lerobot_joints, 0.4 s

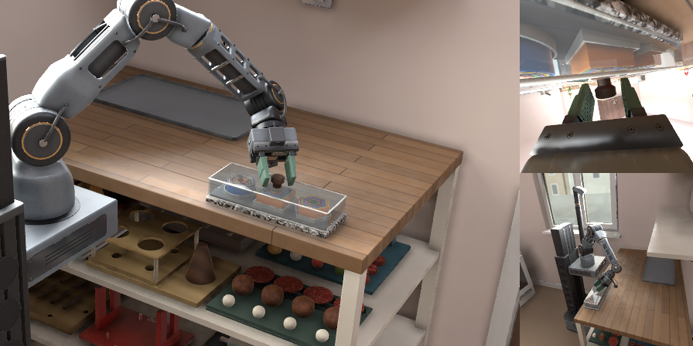R joints 36 37 97 -57 73 -47, 338 -391 82, -60 -55 -58, 67 -74 0, 44. Torso joints 469. Base. Camera -1087 -1095 827, 80 42 -42, 49 -87 7
{"j1.pos": 36.4, "j2.pos": 37.4, "j3.pos": 96.7, "j4.pos": -56.6, "j5.pos": 73.2, "j6.pos": -47.0, "grip.pos": 47, "t1.pos": 469.0, "forward.pos": 0.0, "left.pos": 0.0, "turn_left.pos": 0.0}

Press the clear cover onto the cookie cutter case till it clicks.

{"j1.pos": 36.2, "j2.pos": 33.2, "j3.pos": 97.3, "j4.pos": -55.7, "j5.pos": 75.3, "j6.pos": -50.1, "grip.pos": 89, "t1.pos": 468.9, "forward.pos": 0.0, "left.pos": 0.0, "turn_left.pos": 0.0}
